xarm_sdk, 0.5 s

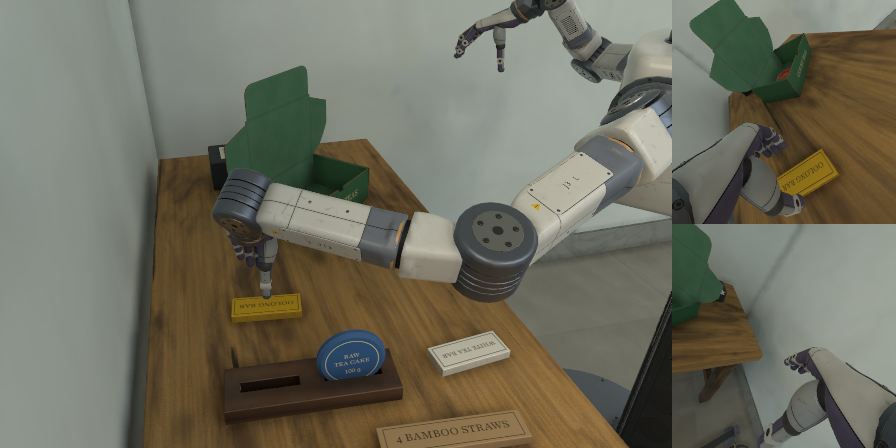R 492 -250 278, 17 0 -99, 99 -1 17, 96, tips 15 -12 123, 21 106 124, 4 106 125, -13 107 122, -28 104 102. L 541 551 77, -1 0 -100, -65 76 0, 70, tips 15 -4 124, 21 -89 125, 4 -90 125, -12 -90 122, -28 -92 108. Base. Camera 42 1093 607, 47 -72 -51, -84 -55 0
right.set_servo_cartesian([491.8, -250.5, 278.4, 170.3, -0.2, 89.6])
right.set_gripper_position(850)
right.move_thumb(15.0, -12.1, 123.0)
right.move_index(21.1, 105.7, 124.2)
right.move_middle(4.0, 106.4, 125.3)
right.move_ring(-12.5, 106.8, 121.6)
right.move_little(-28.1, 104.4, 102.2)
left.set_servo_cartesian([540.6, 551.2, 77.2, 179.8, -0.3, -139.5])
left.set_gripper_position(621)
left.move_thumb(15.0, -4.1, 124.4)
left.move_index(20.7, -89.0, 125.2)
left.move_middle(3.6, -89.5, 125.5)
left.move_ring(-12.4, -89.9, 121.8)
left.move_little(-27.9, -91.7, 108.3)
base.move(0.0, 0.0, 0.0)

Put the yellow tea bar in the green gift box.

right.set_servo_cartesian([491.9, -250.2, 278.7, 170.3, -0.2, 89.7])
right.move_thumb(14.9, -12.0, 123.1)
right.move_index(21.1, 105.6, 124.3)
right.move_middle(3.9, 106.3, 125.3)
right.move_ring(-12.6, 106.7, 121.6)
right.move_little(-28.2, 104.3, 102.2)
left.set_servo_cartesian([540.4, 551.9, 26.9, 179.8, -0.2, -139.0])
left.set_gripper_position(524)
left.move_thumb(15.1, -10.1, 124.4)
left.move_index(20.7, -84.3, 125.2)
left.move_middle(3.6, -87.2, 125.5)
left.move_ring(-12.4, -85.9, 121.8)
left.move_little(-27.9, -87.7, 109.3)
base.move(-0.1, 0.1, 0.0)
